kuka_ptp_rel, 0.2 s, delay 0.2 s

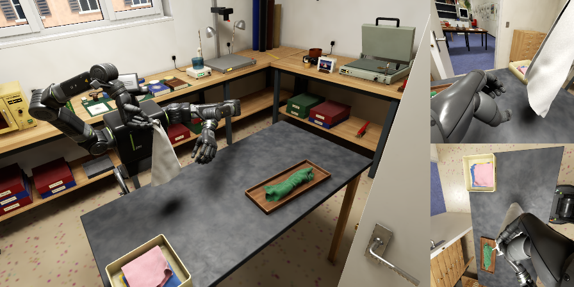R joints 169 26 -120 81 136 -77 173, 508 -83 419, 67 64 -37, -7 -45 -89, 0, tips 11 46 121, 19 52 125, 3 56 127, -13 47 122, -27 49 110. L joints 99 57 -69 118 84 -47 68, 501 79 186, 0 -72 -70, -97 17 -17, 38, tips 15 -20 124, 21 -73 125, 4 -73 125, -12 -74 122, -28 -75 109. Torso joints 180. Base. Camera 1292 -344 823, -70 47 -54, 59 80 -8

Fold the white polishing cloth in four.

L: PTP_REL {A1 -0.59, A2 -0.83, A3 0.23, A4 0.22, A5 -3.21, A6 0.73, A7 6.93}
L: GRIP(25.8)
L: SET_thumb({thumb_x 0.1, thumb_y -1.5, thumb_z 0.0})
L: SET_index({index_x 0.0, index_y 1.4, index_z 0.0})
L: SET_middle({middle_x 0.0, middle_y 1.8, middle_z 0.0})
